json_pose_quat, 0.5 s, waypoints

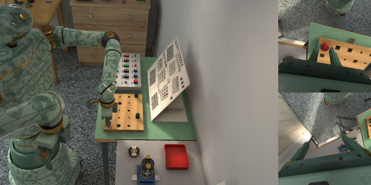R 425 -308 259, 0 0 -100, 0 100 0, 110. L 460 40 37, 0 1 -100, -28 96 1, 33. Base. Camera 763 -707 969, -15 72 -68, 96 26 5
{"right": {"position": [0.425, -0.308, 0.259], "rotation": [0.000, 0.000, -1.000, 0.000], "gripper": 0.110}, "left": {"position": [0.460, 0.040, 0.037], "rotation": [0.001, 0.142, -0.990, -0.007], "gripper": 0.033}, "base": [0.000, 0.000, 0.000]}

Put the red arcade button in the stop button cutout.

{"right": {"position": [0.424, -0.308, 0.259]}, "left": {"position": [0.461, 0.041, 0.035], "rotation": [-0.001, 0.142, -0.990, -0.005], "gripper": 0.000}}
